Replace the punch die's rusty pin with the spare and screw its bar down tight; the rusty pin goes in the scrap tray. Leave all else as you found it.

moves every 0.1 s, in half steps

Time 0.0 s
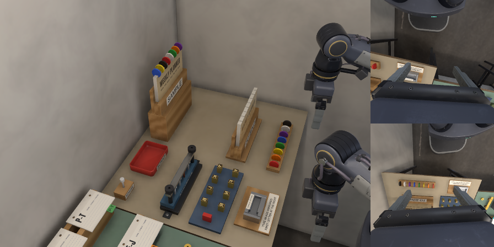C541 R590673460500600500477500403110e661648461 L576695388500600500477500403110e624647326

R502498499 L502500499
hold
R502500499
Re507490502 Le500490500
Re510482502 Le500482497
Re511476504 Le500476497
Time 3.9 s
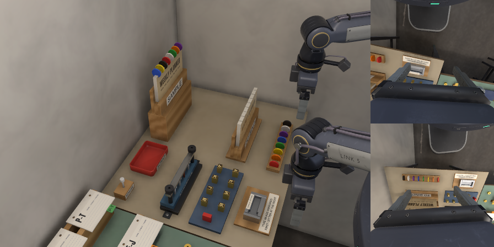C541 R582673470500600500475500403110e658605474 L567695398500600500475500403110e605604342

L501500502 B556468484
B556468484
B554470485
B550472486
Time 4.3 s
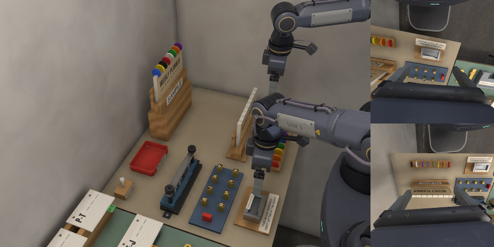C541 R567674493500600500471500404110e642605492 L548695421500600500471500404110e584604363

R503498497 B542477488
B532482491
B521488494
B509495497
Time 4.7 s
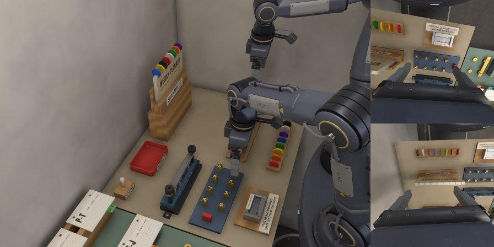C541 R556674509500600500468500405110e634605504 L535695439500600500468500405110e571604376

hold
hold
hold
hold
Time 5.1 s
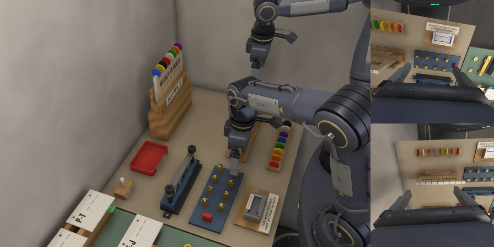C541 R556673509500600500468500405110e634605504 L535695438500600500467500405110e571604377

hold
hold
hold
R487498487500520500460 L488498494500524500460
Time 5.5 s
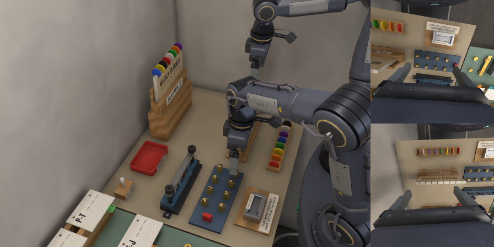C541 R556673509500600500466500406110e633605504 L535695439500600500466500406110e571604377

R469498474500542500460 L471500493500550500460
R448500457500568500460 L452500488500580500460
R434500448500588500500 L441500484500602500460
R428498443500596500460 L435498483500614500460
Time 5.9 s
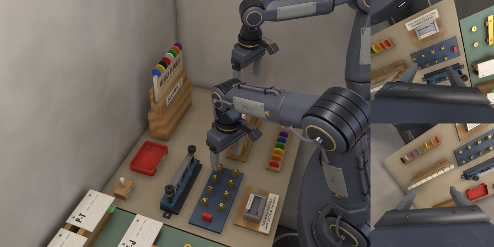C541 R544674501501600500424500435083e624604503 L524695436501600500418500443070e566606377

R427498441500600500460 L432498483501618502466
R428498443501598502466 L433498484501616502500
R428502443501598502500 L435500483500616500500
R427516441500600503500 L433506484500618500500
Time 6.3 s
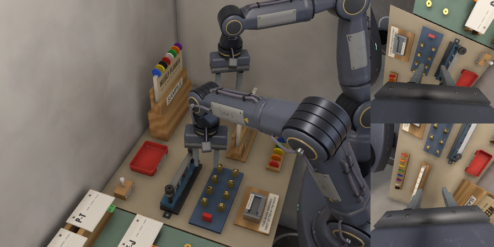C541 R529674488501600500400501501043e608605497 L510695433501600500403501523042e558610376

R427534441498602501500 L432512483501620502500
R428556443500600500500 L435520483501616502500
R428572443500600500500 L435526483501618502500
R426582444501600502500 L432530483500620500500
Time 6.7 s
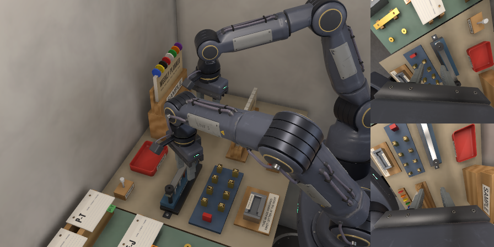C541 R515685478501600500420501560042e591610486 L497700430501600500443500582042e547617375

R432580447501598502500 L436528485501616502500
R444580456500598503500 L447528489501616502500
R460580466500594503500e448542416 L462528492501612502500
R481564482500578500500e468538390 L482522497500592503500
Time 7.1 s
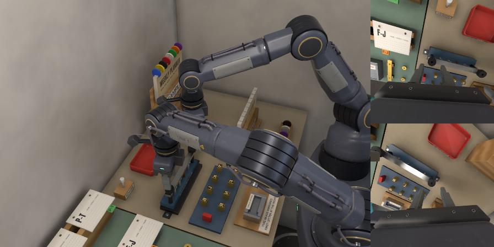C541 R502704468501600500483500599042e577619472 L485706427501600500530499596042e538625373

R494546492500560500500e479542378 L496516498500570503500
R500522500500534503500e492530419 L503508500500540500500
L504502502500516500500
hold
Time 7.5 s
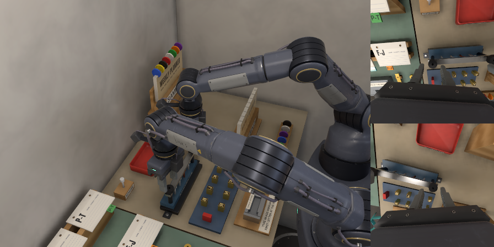C541 R501708467500600500504500600042e575624455 L485708427500600500553500585042e536628372

R503498503500500500500
hold
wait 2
R504498502
R506496501 L504498502
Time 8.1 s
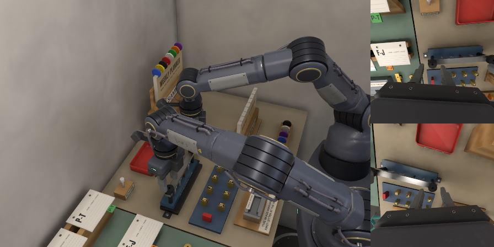C541 R502708468500600500504500600042e575624455 L485708427500600500552500585042e536627372

hold
R504498502
L503498500
hold
R503502500 L503500500
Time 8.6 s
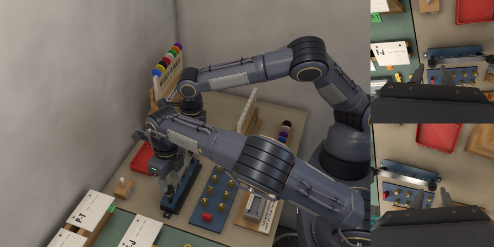C541 R502708468500600500504500600042e575624455 L485708427500600500552500585042e536627372

R503508500e494508492 L503508500
R501518502e491514482 L501518502
R501528502e488518482 L501528502
R501532502e488516489 L501530502
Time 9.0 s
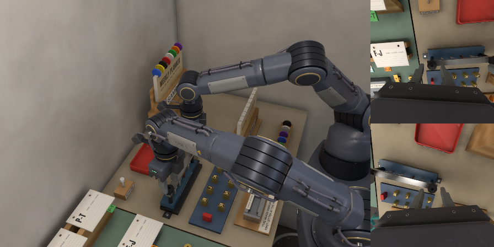C541 R502711468500600500504500600042e574626452 L485712427500600500552500585042e535628372

R501526502 L503526500
R503516500500500500460 L503516500500500500460
R503508500500500500460 L502506499500500500460
R503500500500500500460 L502500499500500500460
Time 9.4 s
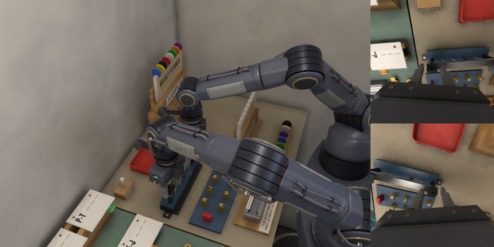C541 R502716468501600500504500600042e573628452 L485716427501600500552500585042e534630372

hold
R501498502500500500469 L503498500500500500468
hold
R503498500498478501500 L501498502500478500500
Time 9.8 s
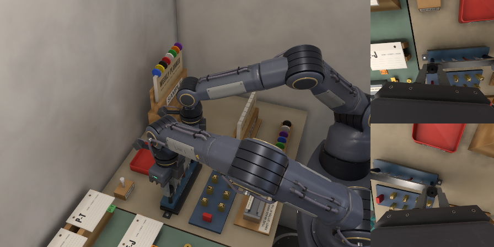C541 R502716468501600500504500600025e573628452 L485716427501600500552499585025e534630372

R503498500498432501500 L501498502498432501500
R503498500500394500500 L501496502498394501500
R503496500500380500500 L503496500498380501500
R502496499500378500500 L503496500498378501500
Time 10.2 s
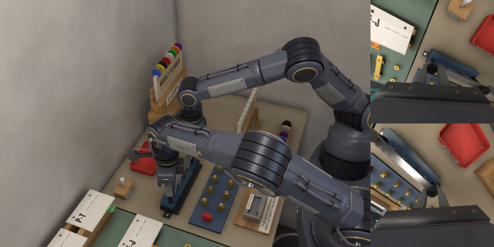C541 R502716468500600500454500589025e573625458 L485716427501600500502500600025e536627375

R502496499498376501500 L503496500498376501500
R503496497498376501500 L502496499499376498500
R503496497498376501500 L502496499499376498500
R503496497499376498500 L502496499499376498500
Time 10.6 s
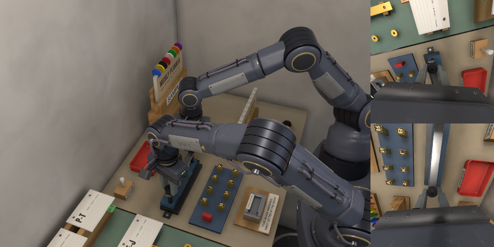C541 R501716468500600501400500509025e573623466 L485716427500600501417500556025e539624380

R503496497499378498500 L502494499497378500500
R503494497499376498500 L503494497497378500500
R506494498499380498500 L503494497499380498500
R506494498499376498500 L504494499500376500500
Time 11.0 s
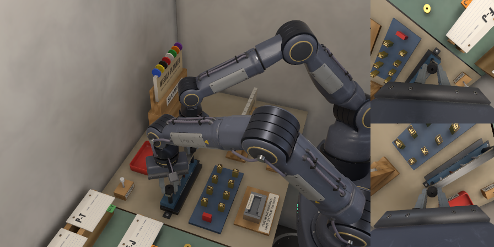C541 R501716468500600500429500430025e572623474 L485716427500600500404500473025e541621385

R506494498499376498500 L504494499500376500500
R506494498499378498500 L504494499499378498500
R507494499499378498500 L504494499499378498500
R507494499499378498500 L504492499500378500500
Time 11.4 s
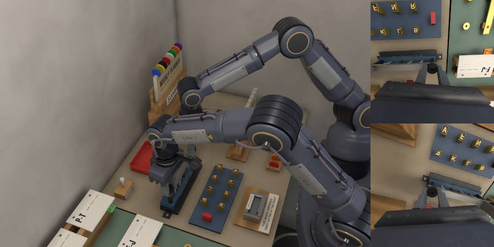C541 R501716468500600500499500400025e572623482 L485716427500600500451500413025e544619391

R507494499499378498500 L504492499500378500500
R506492501500380500500 L504492499500378500500
R506492501500378500500 L506492501500378500500
R506492501500376500500 L506492501500376500500
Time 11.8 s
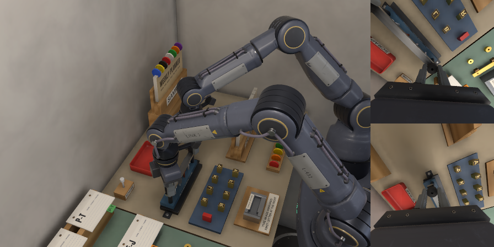C541 R501716468500600500576500435025e571625489 L485716427500600500535500406025e547618398

R506492501500378500500 L506492501500378500500
R504492502500376500500 L506492501500376500500
R504492502500378500500 L506492501500378500500
R504492502500376500500 L504492502500376500500
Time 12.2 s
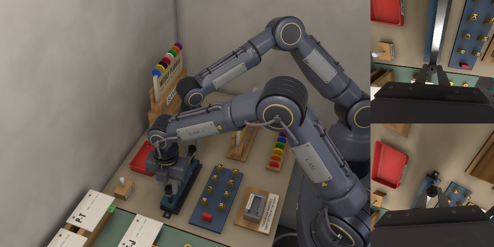C541 R502716468500600500596500528025e570628496 L485716427500600500598500478025e551618405

R504492502500378500500 L504490502499378498500
R504490502500378500500 L504490502500378500500
R503490500500376500500 L504490502500376500500
R503490500500376500500 L504490502500376500500
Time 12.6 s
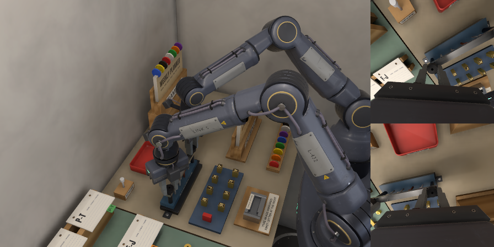C541 R502715468500600500549500587025e569632502 L485716427500600500585500552025e554620413

R503490500500378500500 L503490500500378500500e513520551
R503490500500398500500 L503490500500400500500e515524557
R503490500500444500500 L503490500500444500500
R502490499498484501500
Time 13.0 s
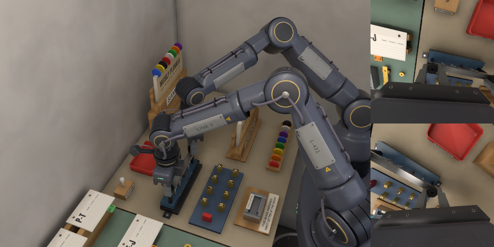C541 R502715468500600500474500597025e568635505 L485715427500600500524500597025e556623423

hold
hold
R502490499500500500512 L503490500500500500512
hold
hold
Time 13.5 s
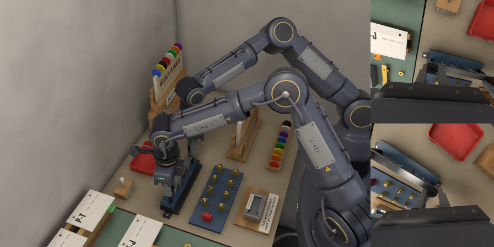C541 R501714468500600500473500596035e568635505 L485715427500600500523500597025e556623423

hold
hold
hold
R503500500500522500500 L502502499500524500500
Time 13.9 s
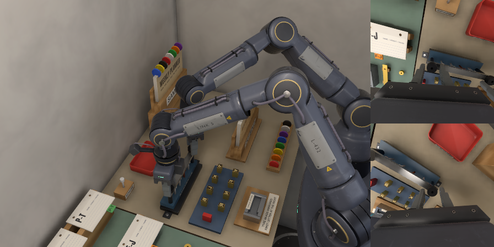C541 R502714468500600500473500596037e567635505 L485714427500600500523500597037e556623423

R503500500500570500500 L502500499500570500500
R503500500500608500500 L502498499500608500500
R502498499500624500500 L502498499500624500500
R502498499500624500500 L502498499500624500500
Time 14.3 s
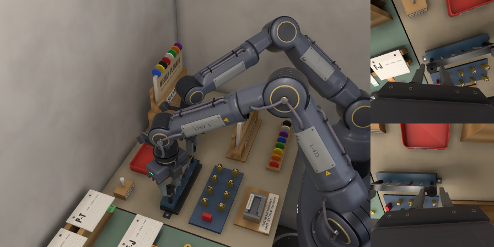C541 R502715468500600500537500593037e569632502 L485715427501600500578500563037e554621416

R502498499500624500500 L502498499501624502500
R503498500500626500500 L502500499500624500500
R503498500500624500500 L504500499500624500500
R503498500502626499500 L503498500500626500500
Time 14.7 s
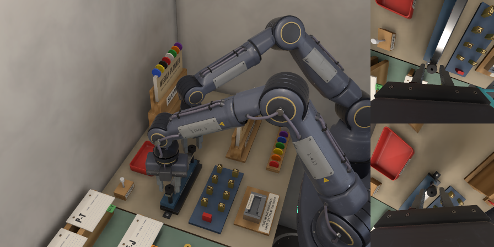C541 R502715468500600499596500529037e570628496 L485715427500600500598500479037e551619408

R502500499502626499500 L502498499500626500500
R502498499500626500500 L502498499502626499500
R503498500500624500500 L503498500502624499500
R503498500500628500500 L503498500500626500500
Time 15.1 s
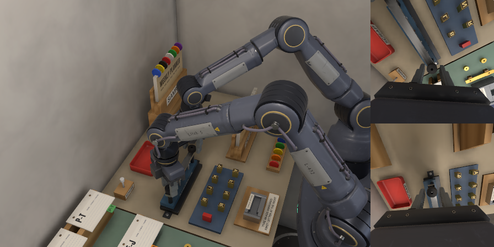C541 R502715468500600500582500443037e571625490 L485715427501600500544500410037e548618399

R502500499500626500500 L503500500500626500500
R502500499500626500500e502492458 L502500499500626500500
R503500500502624499500 L500498500500626500500
R503498500500626500500 L503498500501626502500
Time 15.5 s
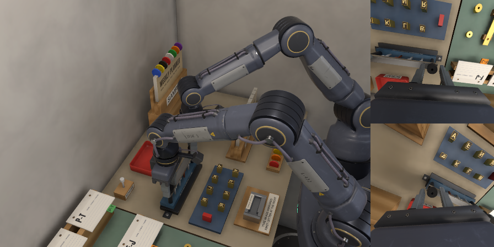C541 R502715468500600500506500400037e572623481 L485715427500600500457500410037e545619392

R501498502500624500500 L503498500500624500500
R503498500500628500500 L503500500500626500500
R502500499500626500500 L501500502500626500500
R502500499500624500500 L503500500500624500500
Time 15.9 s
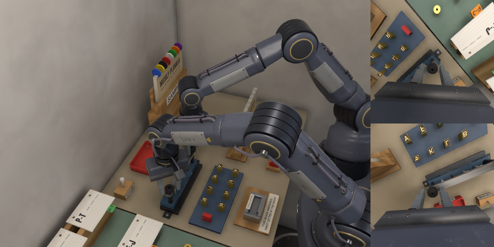C541 R502715468500600500426500432037e573623474 L485715427500600500403500476037e542621386

R503500500500626500500 L503498500500626500500
R503498500500626500500 L503498500500626500500
R503498500500624500500 L501498502500626500500
R503500500500626500500 L503500500500626500500
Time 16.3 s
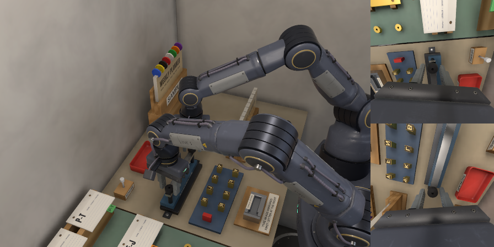C541 R502715468500600500401500516037e573623466 L485715427500600500422500562037e539624381

R501500502500624500500 L502500499500624500500
R503500500500624500500 L503500500500624500500
R503498500500626500500 L501498502500626500500
R503498500500604500463 L501498502500604500463
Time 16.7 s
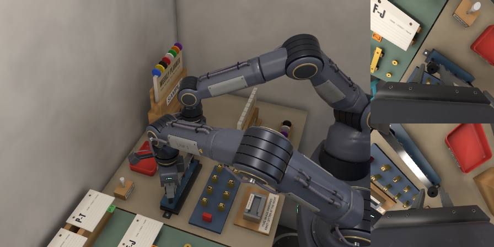C541 R502715468500600499441500581037e573625458 L485715427500600500488500599037e536627376

R501498502500556500500 L502498499500556500500
hold
hold
R503500500 L503498500
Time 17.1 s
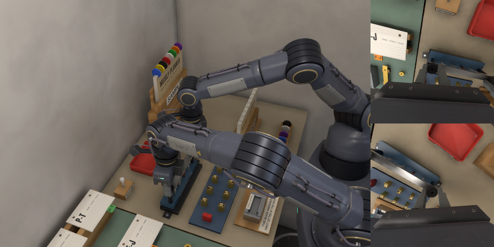C541 R502715468500600500474501597026e573626455 L485715427500600500524500597025e535628374

hold
R503500500500476500500 L503498500500478500500
R503498500500430500500 L503498500500430500500
R503498500500392500500 L503498500500392500500
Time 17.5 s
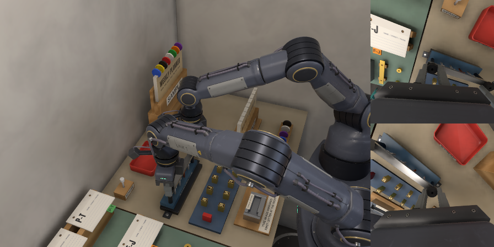C541 R502715468500600500454500589025e573625457 L485715427500600500503500600025e536627375

R503498500500378500500 L503496500500376500500
R503498500500374500500 L503496500500374500500
R504498499500374500500 L503496500500376500500
R504498499498374501500 L503496500500374500500
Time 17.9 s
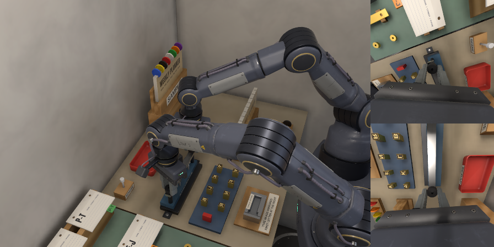C541 R502715468500600500402500520025e573623466 L485715427501600500424500565025e539624380

R504498499498376501500 L503496500500374500500
R504496499498374501500 L503496497500374500500e515488534
R504496499499374498500 L503496497499374498500
R504496499499374498500e495502532 L504494499499374498500
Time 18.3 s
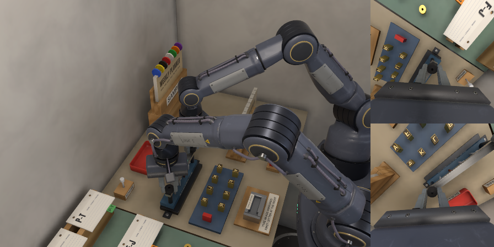C541 R501715468500600500423500436025e572623474 L485715427500600501402500482025e542621386

R504496499499374498500 L504494499499374498500
R504496499499374498500 L504494499499374498500
R504496499499374498500 L504494499499374498500
R506496501500376500500 L504494499499376498500
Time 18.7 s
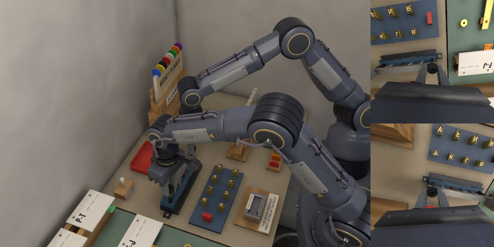C541 R501715468500600500502500400025e572623481 L485715427500600500453500412025e545619392

R506494501500374500500 L504494499499374498500
R506494501499374498500 L504494499499374498500
R506494501499376498500 L506494501499376498500
R506494501500374500500 L506492501499372498500
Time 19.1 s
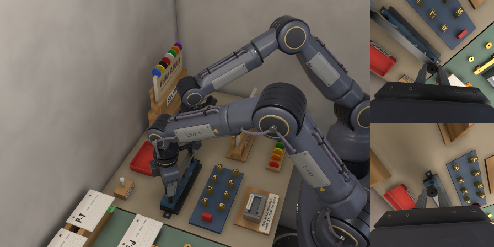C541 R501715468500600500579500439025e571625488 L485715427500600500540500408025e548618399

R506494501500374500500 L506492501500372500500
R506494501500376500500 L506492501500376500500
R504494502500374500500 L506492501499374498500
R504492502500372500500 L504492502499374498500
